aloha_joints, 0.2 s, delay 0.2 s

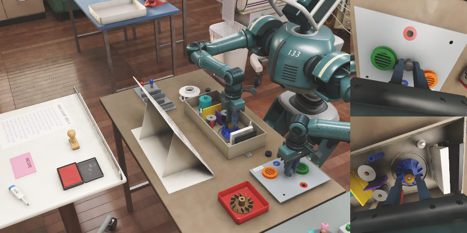R joints 81 16 -84 111 -97 96 96, 347 4 88, 0 0 -100, 4 100 0, 31. L joints 71 85 -86 137 -103 81 -36, 288 312 40, 0 0 -100, 100 1 0, 21. Torso joints 389. Base. Camera 1047 1027 1008, -32 -74 -59, -90 43 -4
[1.237, 1.483, -1.506, 2.394, -1.791, 1.413, -0.632, 0.19, 1.408, 0.281, -1.472, 1.941, -1.700, 1.674, 1.682, 0.29, 0.389, 0.000, 0.000, 0.000]

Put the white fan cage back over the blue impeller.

[1.238, 1.482, -1.506, 2.393, -1.789, 1.415, -0.632, 0.00, 1.441, 0.544, -1.396, 2.104, -1.616, 1.718, 1.584, 0.61, 0.389, 0.000, 0.000, 0.000]
